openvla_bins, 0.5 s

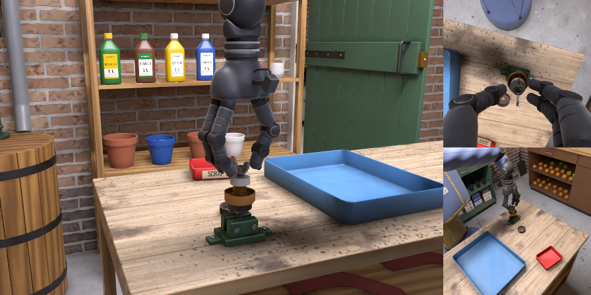R 35 23 766, 0 97 23, -85 13 -50, 40, tips 0 -32 177, 15 31 179, -15 31 178. Camera 352, 0 -97 -24

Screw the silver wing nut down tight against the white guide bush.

126 128 115 128 128 128 67 128 128 128 128 128 128 128 128 128
